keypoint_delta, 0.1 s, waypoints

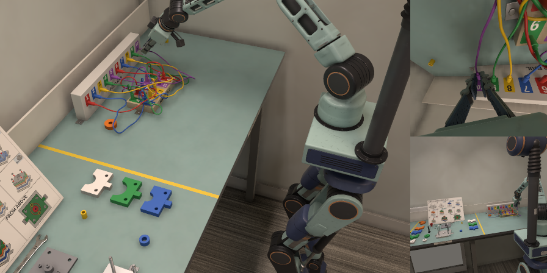R -230 921 1505, -50 77 41, -33 26 -90, 10. Base. Camera 1928, 0 68 74, 100 0 0

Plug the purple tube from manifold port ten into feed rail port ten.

R496500500497503491503497509 B500500500
